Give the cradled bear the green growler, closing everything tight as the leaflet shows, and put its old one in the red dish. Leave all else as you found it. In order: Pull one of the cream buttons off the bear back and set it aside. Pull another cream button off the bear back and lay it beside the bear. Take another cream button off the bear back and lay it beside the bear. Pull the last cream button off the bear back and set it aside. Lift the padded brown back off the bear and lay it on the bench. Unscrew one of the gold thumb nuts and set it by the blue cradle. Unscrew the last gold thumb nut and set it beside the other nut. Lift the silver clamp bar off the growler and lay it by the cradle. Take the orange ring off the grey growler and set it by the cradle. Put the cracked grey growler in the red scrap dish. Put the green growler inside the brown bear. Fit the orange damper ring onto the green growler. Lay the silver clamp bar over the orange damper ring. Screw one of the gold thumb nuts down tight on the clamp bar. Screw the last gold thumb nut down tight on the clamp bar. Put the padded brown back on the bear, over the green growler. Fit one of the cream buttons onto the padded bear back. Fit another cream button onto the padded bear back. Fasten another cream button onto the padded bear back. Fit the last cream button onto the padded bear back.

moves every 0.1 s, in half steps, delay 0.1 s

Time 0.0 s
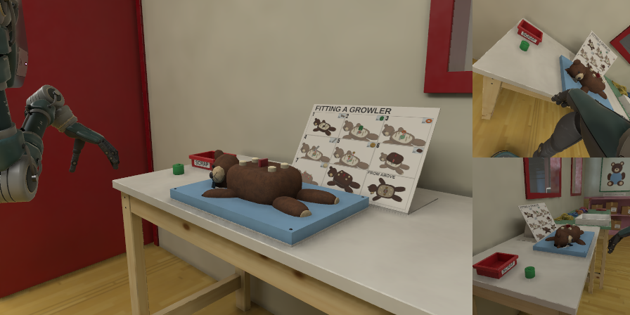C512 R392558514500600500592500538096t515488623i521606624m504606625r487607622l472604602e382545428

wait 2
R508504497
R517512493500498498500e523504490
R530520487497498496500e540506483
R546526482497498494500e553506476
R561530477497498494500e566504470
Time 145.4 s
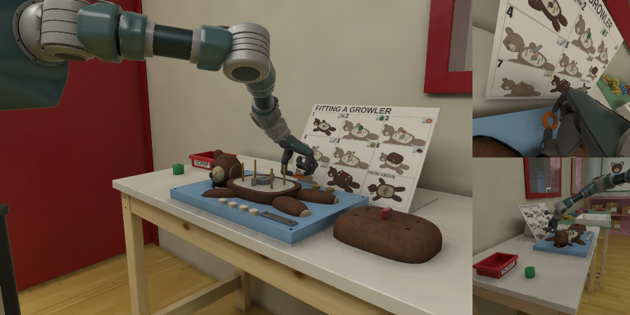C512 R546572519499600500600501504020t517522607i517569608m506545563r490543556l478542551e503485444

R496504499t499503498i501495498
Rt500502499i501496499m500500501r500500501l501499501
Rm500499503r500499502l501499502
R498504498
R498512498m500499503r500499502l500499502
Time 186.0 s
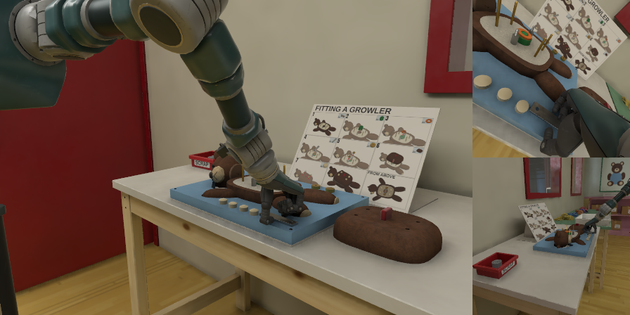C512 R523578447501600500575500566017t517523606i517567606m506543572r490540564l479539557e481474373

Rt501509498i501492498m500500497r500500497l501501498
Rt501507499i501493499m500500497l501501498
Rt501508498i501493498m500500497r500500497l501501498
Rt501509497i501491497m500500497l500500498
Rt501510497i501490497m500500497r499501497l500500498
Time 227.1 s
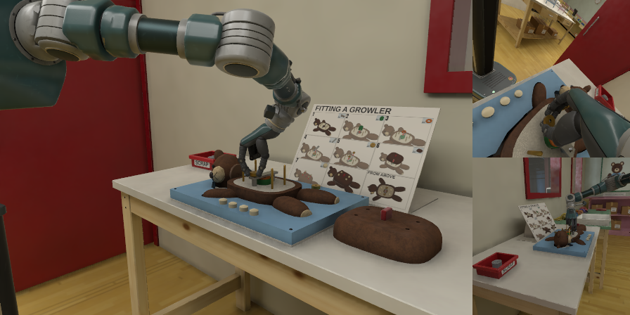C512 R511559495500600498419501558016t517531624i524561625m506563625r490541557l478541552e502483414

R500500502501596496500
R500500502501582496500t499519494i498492497m500492497r499501499
R500500502502566498500
R500500502502558498500
R500500502499558496500
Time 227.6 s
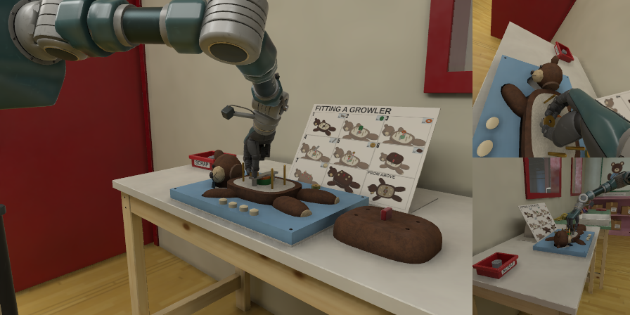C512 R511559495499600499485501599016t516530624i523560625m506563625r490542556l478542551e498478399

R500500502499558496500
R502500500499556496500
R502500500499556496500
R502500500499560496500
R502500500499568496500
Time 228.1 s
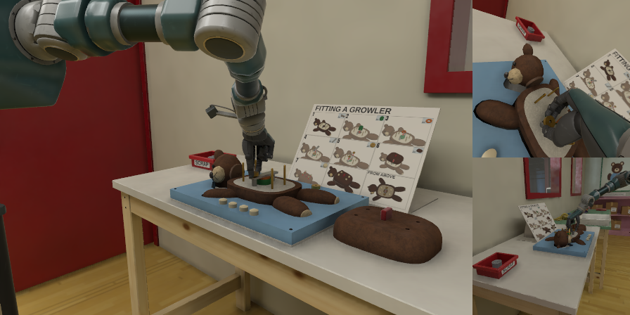C512 R510559495498600500535501593016t515530624i523560625m506563625r489543556l478542551e497477397

R504500499499578496500
R504498497499568496500e513506530
R504498497499538496500
hold
Rt500520493i499494498
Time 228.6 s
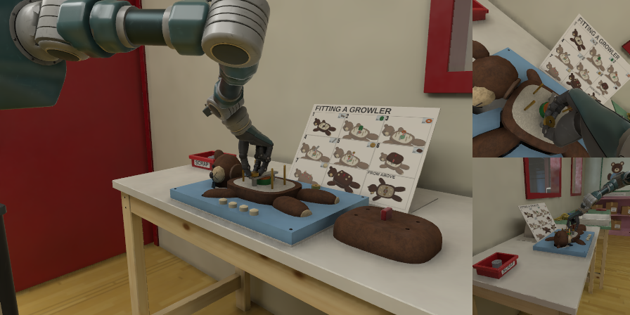C512 R511559496499600501579500562016t515530624i523559625m506563625r489543556l478542551e499479402

hold
R502498498498512498500
R502498498498538498500
R504498497498570498500
R503498495500598498500
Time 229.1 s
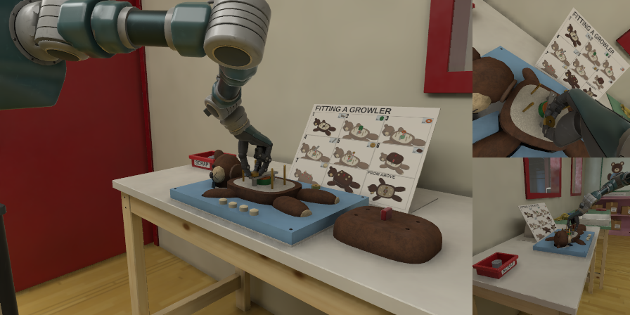C512 R510559496499600500586501551016t515530624i523560625m506563625r489543556l478542551e500480405

R503498495497616496500
R503498495497622496500
R501498496497600496500e505526584
R499498494496554499500
R497496494t505519494i500496499m499490496
